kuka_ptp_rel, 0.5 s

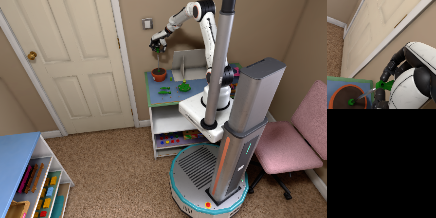R joints 11 33 86 -121 -46 111, 764 -23 1016, 7 0 -100, 80 60 6, 6, tips 25 48 154, 26 85 156, 9 64 89, -15 61 79, -31 59 72. Torso joints 576. Base. Camera -574 730 1766, 64 -37 -67, -53 -85 -4

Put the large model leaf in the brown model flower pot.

PTP_REL {A1 -0.10, A2 1.86, A3 -0.16, A4 1.15, A5 1.42, A6 -2.32}
GRIP(0.0)
